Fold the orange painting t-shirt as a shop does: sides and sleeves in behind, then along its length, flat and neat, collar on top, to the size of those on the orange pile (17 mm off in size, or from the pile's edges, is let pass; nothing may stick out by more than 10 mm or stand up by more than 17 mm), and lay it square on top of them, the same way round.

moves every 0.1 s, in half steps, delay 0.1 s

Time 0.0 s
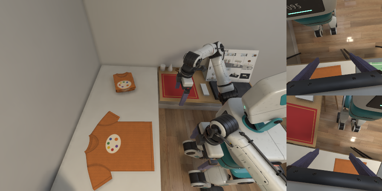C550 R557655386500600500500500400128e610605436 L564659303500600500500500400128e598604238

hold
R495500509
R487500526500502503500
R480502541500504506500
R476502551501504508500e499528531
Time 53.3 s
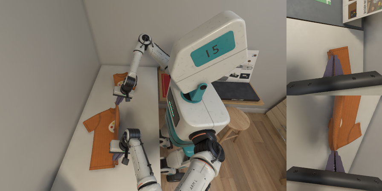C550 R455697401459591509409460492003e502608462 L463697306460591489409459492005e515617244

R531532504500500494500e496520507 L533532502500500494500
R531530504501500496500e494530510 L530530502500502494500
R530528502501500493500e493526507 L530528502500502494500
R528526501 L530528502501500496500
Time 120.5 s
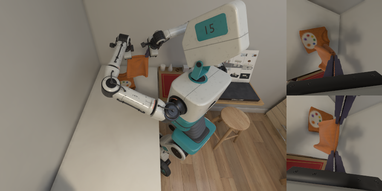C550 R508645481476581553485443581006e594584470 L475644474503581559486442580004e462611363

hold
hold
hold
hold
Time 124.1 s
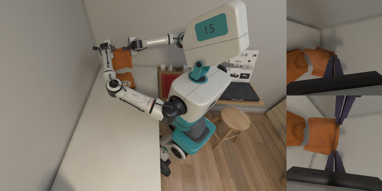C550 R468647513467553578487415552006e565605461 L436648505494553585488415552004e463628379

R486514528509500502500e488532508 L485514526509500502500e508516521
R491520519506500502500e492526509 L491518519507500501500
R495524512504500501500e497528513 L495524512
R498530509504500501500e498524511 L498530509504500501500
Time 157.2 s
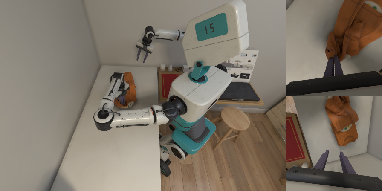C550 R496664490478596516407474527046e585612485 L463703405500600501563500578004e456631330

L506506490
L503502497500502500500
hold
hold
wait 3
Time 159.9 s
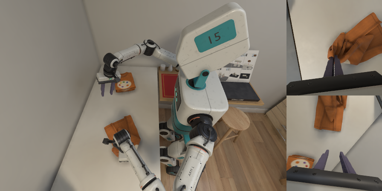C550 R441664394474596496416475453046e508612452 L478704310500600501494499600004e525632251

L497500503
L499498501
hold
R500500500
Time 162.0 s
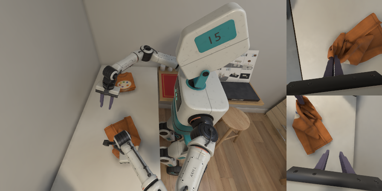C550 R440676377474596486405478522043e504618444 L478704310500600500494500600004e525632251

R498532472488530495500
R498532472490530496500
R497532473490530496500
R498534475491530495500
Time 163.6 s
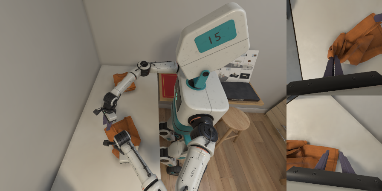C550 R438707359475596485445499584043e502634428 L478704310500600500494500600004e525632251

R498520493497508500500
R500512497
R500504500500502500500
hold
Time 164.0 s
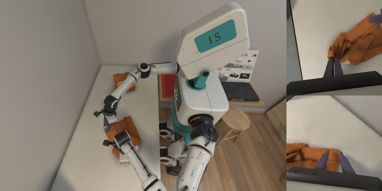C550 R438711358475596485450500587043e502637426 L478704310500600500494500600004e525632251

hold
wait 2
R497498500
hold
hold
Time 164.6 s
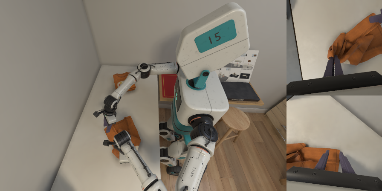C550 R438711358475596485450500587043e502637426 L478704310500600500494500600004e525632251

hold
R500504500
R499508499
R498514496
R498518496
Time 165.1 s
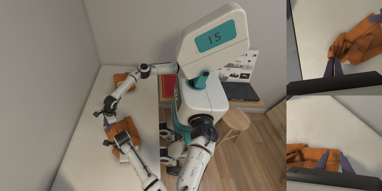C550 R437712358475596485450500587043e502638425 L478704310500600500494500600004e525632251

R500522497
R499524499
R499524499
R499520499
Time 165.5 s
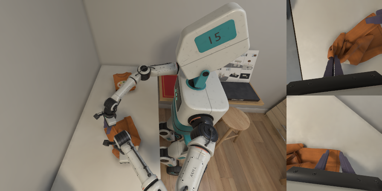C550 R437716357475596485450500587043e502640424 L478704310500600500494500600004e525632251

R500516500
R501510499500500500496
hold
R503506497500500500492
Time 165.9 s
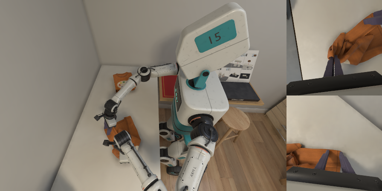C550 R437719357475596485450500587043e502642423 L478704310500600500494500600004e525632251

R504506496
R504504496500500500495
R504506493
R504506493500500500495
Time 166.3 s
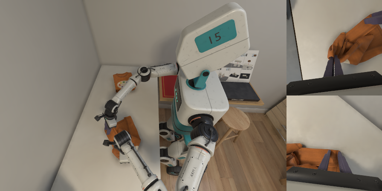C550 R437719356474596485450500587031e502642423 L478704310500600500494500600004e525632251

R505504494
R505506494499500499495
R505506494
R505506494500500497496
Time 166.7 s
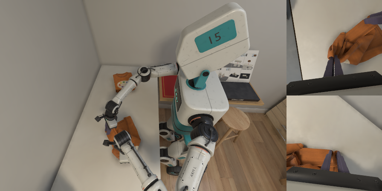C550 R438719355474595485450500587021e502642422 L478704310500600500494500600004e525632251

R505506494
R505506494500498500495
R504504496
R504504496500500500496
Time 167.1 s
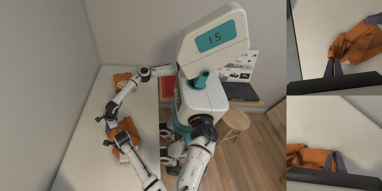C550 R439719354474596485450500586013e503642422 L478704310500600500494500600004e525632251

R504506493
R502504494499500499495
R504504496
hold
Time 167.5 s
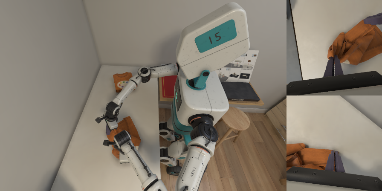C550 R439719353474595485450500587004e503642421 L478704310500600500494500600004e525632251

R503504497501500499500
hold
R503504497
hold
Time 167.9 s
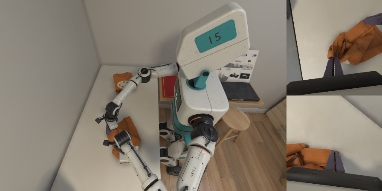C550 R439719353475596485450500587004e503642420 L478704310500600500494500600004e525632251

hold
R503496505500500500500 L499488501500504503500
R506488514499500501500 L500476503499508504500
R507478519499502501500 L500468503500510506500
R505474521 L499466504499512507500
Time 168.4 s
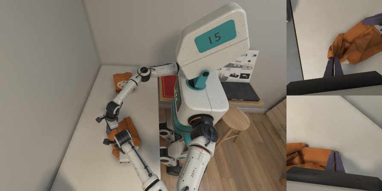C550 R440718354474595485450500587004e502641423 L478701310498600500497500600004e526631251

R507470522500502500500 L499462504499512507500
R509468526499502501500 L499460507499514507500
R509464529499502501500 L499456507498514509500
R510462531499502501500 L498456506498514509500
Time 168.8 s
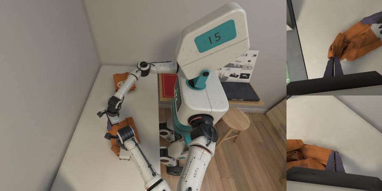C550 R442712359472595485451500587004e501636431 L478693311492600500507500600004e527629250

R510458531499504501500 L498456506498516509500
R512454535499504501500e505464542 L499454507498516509500
R515452537500504503500e510460546 L499454510496516510500
R516450539499506504500e511462547 L499456510496516510500
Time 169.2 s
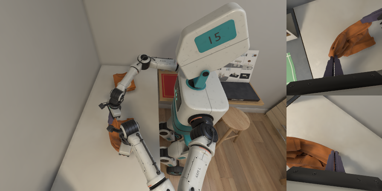C550 R444701367470594484454500589004e503626444 L477681313484599500520503598004e528625250

R517446542497506503500 L498458511496514510500
R517442544497506503500 L498458511496514510500
R520442547499508504500 L499458513496514510500
R521440546499510504500 L499458513498514511500e504482501
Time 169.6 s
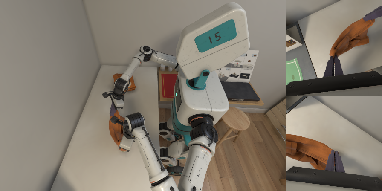C550 R448688377465592484458500591004e506619456 L477672316476597499530508595004e527622251

R523438547499510504500 L499458513496516510500e503480503
R523436547499510504500 L499458513496514510500e500480506
R522436544498510506500 L498458511495514512500
R522436541496512507500 L498456511494514513500
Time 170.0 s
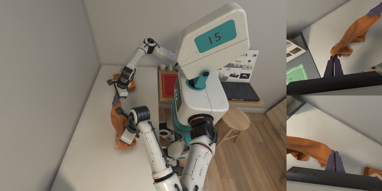C550 R453674387460590485465500594004e513611467 L477662318468595500540513591004e528618252

R524436540496512507500 L498456514494514513500
R523434537498510506500 L498454514494514513500
R522436536498510506500 L498452511495514514500
R520436531498512509500 L496452510495514514500
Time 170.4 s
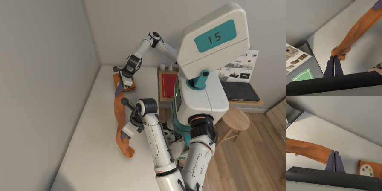C550 R458659396454588486473501596004e520606475 L476652321458591500548522585004e527614254

R521438527496512510500e535470523 L496452510492514515500
R520440526496510510500 L496452510491514516500
R518440524495510512500 L495452512493512517500
R520442523497510513500 L494452510494512516500
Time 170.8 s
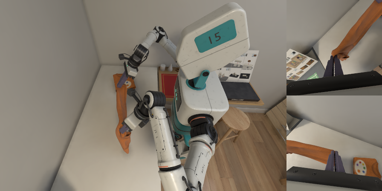C550 R462647402447584487480502598004e526601479 L476642323449586500553531579004e527611255

R518446522498510511500 L495454509492512515500e505480507
R518446519496510510500 L495456509491510516500e506478505
R517450517495510512500 L495458509491510516500
R515452516497508513500 L496462507492510515500
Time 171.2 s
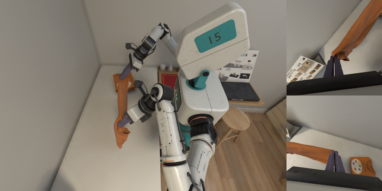C550 R467635406438578489487503599004e533598483 L475632326439579500555542572004e527607257

R514456515498508511500 L495464506494508513500
R513460512496508510500 L495464506494506513500
R512464508496508510500 L495468506494506513500
R510466509498506509500 L496472504494506510500
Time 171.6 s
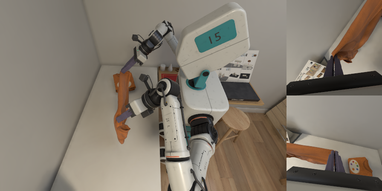C550 R470625409431572491493506600004e538595486 L473624327431573500554552566004e528604259

R509470508498506506500 L497474503495506509500
R507474507498504506500 L496478504495504509500
R504486504499502504500 L497488503498502506500
R501496501
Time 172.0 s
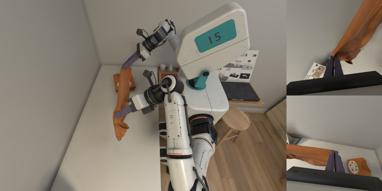C550 R472618411426567492496508600004e540593486 L473618328426567500553558562004e528602260

hold
hold
hold
hold
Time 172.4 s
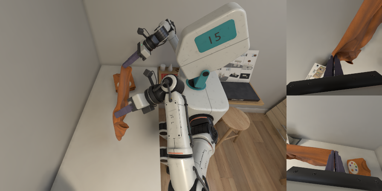C550 R472617411426567492496508600004e541593486 L473617328425567500553559562004e528602259

hold
hold
hold
hold
